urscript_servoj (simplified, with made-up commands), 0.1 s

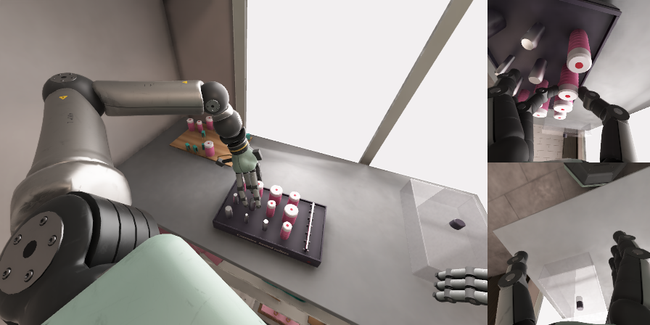R joints 129 48 -124 122 -74 20 69, 453 -253 149, 0 0 -100, 0 100 0, 126, tips 0 -75 145, 23 74 147, 0 74 147, -23 74 147. L joints 115 76 -117 122 -63 12 -16, 459 286 96, 15 -37 -92, 90 43 -3, 25, tips 0 22 144, 23 -78 144, 0 -21 146, -23 -88 140. Torso joints 637. Base. Head 40 44. Camera 117 54 588, 55 47 -69, 65 -76 0
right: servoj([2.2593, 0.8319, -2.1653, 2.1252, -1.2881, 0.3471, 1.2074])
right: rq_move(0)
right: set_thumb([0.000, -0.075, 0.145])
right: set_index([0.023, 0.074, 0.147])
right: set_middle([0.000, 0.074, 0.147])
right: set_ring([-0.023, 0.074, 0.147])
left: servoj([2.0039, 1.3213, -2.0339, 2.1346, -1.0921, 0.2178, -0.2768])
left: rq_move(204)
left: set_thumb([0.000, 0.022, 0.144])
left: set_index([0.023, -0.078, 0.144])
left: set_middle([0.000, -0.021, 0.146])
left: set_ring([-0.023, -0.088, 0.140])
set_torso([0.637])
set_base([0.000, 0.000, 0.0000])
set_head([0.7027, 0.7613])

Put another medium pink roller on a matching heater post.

left: servoj([1.9977, 1.3201, -2.0349, 2.1325, -1.0858, 0.2135, -0.2792])
left: rq_move(200)
left: set_thumb([0.000, 0.023, 0.144])
left: set_index([0.023, -0.078, 0.145])
left: set_middle([0.000, -0.023, 0.146])
left: set_ring([-0.023, -0.089, 0.139])
